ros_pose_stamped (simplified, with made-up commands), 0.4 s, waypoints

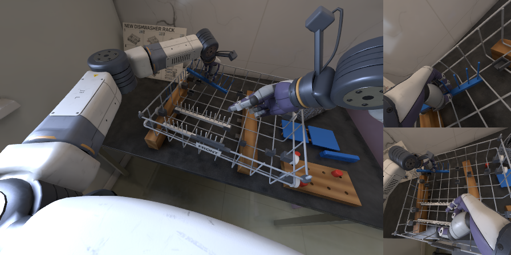R 415 -19 259, -14 81 -57, 84 -20 -50, 27, tips 16 18 125, 15 76 126, 7 43 74, -10 40 66, -21 39 60. L 745 92 126, 0 2 -100, -99 17 0, 8, tips 11 -34 123, 21 -55 125, 4 -59 125, -13 -59 122, -27 -55 109. Base. Camera 122 21 509, 59 17 -79, 28 -96 0
right_pose: {position: {x: 0.4153, y: -0.0189, z: 0.2586}, orientation: {x: -0.756, y: -0.460, z: -0.168, w: 0.433}}
right_gripper: {position: 0.0270}
right_thumb: {thumb_x: 0.0155, thumb_y: 0.0176, thumb_z: 0.1246}
right_index: {index_x: 0.0151, index_y: 0.0762, index_z: 0.1257}
right_middle: {middle_x: 0.0066, middle_y: 0.0431, middle_z: 0.0742}
right_ring: {ring_x: -0.0102, ring_y: 0.0402, ring_z: 0.0660}
right_little: {little_x: -0.0213, little_y: 0.0390, little_z: 0.0597}
left_pose: {position: {x: 0.7451, y: 0.0921, z: 0.1257}, orientation: {x: -0.644, y: 0.765, z: 0.007, w: 0.009}}
left_gripper: {position: 0.0076}
left_thumb: {thumb_x: 0.0113, thumb_y: -0.0343, thumb_z: 0.1234}
left_index: {index_x: 0.0210, index_y: -0.0551, index_z: 0.1245}
left_middle: {middle_x: 0.0038, middle_y: -0.0587, middle_z: 0.1246}
left_ring: {ring_x: -0.0130, ring_y: -0.0591, ring_z: 0.1219}
left_little: {little_x: -0.0273, little_y: -0.0553, little_z: 0.1095}
base: {forward: 0.0000, left: 0.0000, turn_left: 0.000}

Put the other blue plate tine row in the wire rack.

right_pose: {position: {x: 0.4153, y: -0.0188, z: 0.2589}, orientation: {x: -0.756, y: -0.460, z: -0.168, w: 0.433}}
right_gripper: {position: 0.0272}
right_thumb: {thumb_x: 0.0155, thumb_y: 0.0177, thumb_z: 0.1246}
right_index: {index_x: 0.0152, index_y: 0.0767, index_z: 0.1258}
right_middle: {middle_x: 0.0066, middle_y: 0.0431, middle_z: 0.0743}
right_ring: {ring_x: -0.0103, ring_y: 0.0403, ring_z: 0.0656}
right_little: {little_x: -0.0210, little_y: 0.0389, little_z: 0.0597}
left_pose: {position: {x: 0.7449, y: 0.0930, z: 0.1243}, orientation: {x: -0.645, y: 0.764, z: 0.006, w: 0.008}}
left_gripper: {position: 0.0259}
left_thumb: {thumb_x: 0.0150, thumb_y: -0.0259, thumb_z: 0.1247}
left_index: {index_x: 0.0210, index_y: -0.0665, index_z: 0.1249}
left_middle: {middle_x: 0.0038, middle_y: -0.0682, middle_z: 0.1251}
left_ring: {ring_x: -0.0130, ring_y: -0.0677, ring_z: 0.1219}
left_little: {little_x: -0.0273, little_y: -0.0694, little_z: 0.1094}
base: {forward: 0.0000, left: 0.0001, turn_left: 0.000}
